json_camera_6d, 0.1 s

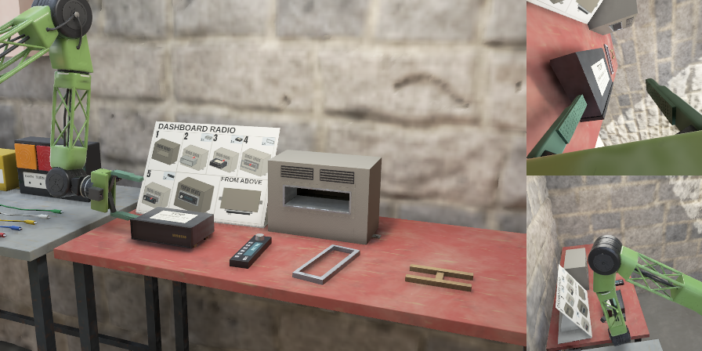R -344 64 1555, 92 19 -35, 9 -95 -29, 104. Base. Camera 550, -1 -97 -25
{"arm": {"position": [-0.344, 0.064, 1.555], "rotation": [0.391, -0.229, 0.891, 0.090, -0.954, -0.285], "gripper": 0.104}, "base": [0.000, 0.000, 0.000]}

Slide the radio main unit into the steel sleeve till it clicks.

{"arm": {"position": [-0.341, 0.083, 1.559], "rotation": [0.390, -0.228, 0.892, 0.092, -0.954, -0.285], "gripper": 0.104}, "base": [0.000, 0.000, 0.000]}
